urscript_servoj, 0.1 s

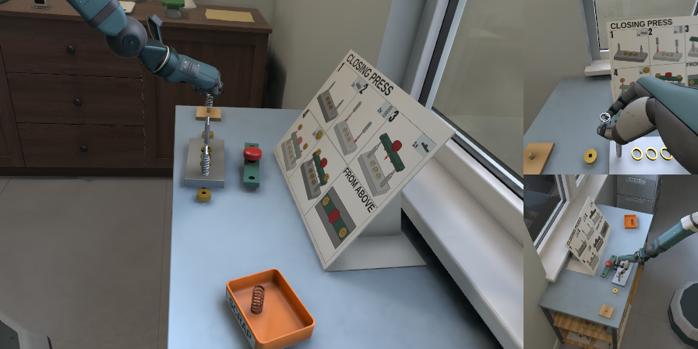R joints 2 28 111 -15 58, 701 12 143, 49 49 -72, 71 -70 0, 4, tips 15 33 124, 15 61 125, 7 44 63. Torso joints 485. Camera 287 -837 502, 49 71 -51, 85 -51 10
servoj([0.0381, 0.4953, 1.9430, -0.2560, 1.0096])
rq_move(244)
set_thumb([0.015, 0.033, 0.124])
set_index([0.015, 0.061, 0.125])
set_middle([0.007, 0.044, 0.063])
set_torso([0.485])

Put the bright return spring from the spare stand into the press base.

servoj([0.0669, 0.4916, 1.9700, -0.2746, 1.0030])
rq_move(255)
set_thumb([0.016, 0.044, 0.121])
set_index([0.017, 0.051, 0.122])
set_middle([0.006, 0.044, 0.063])
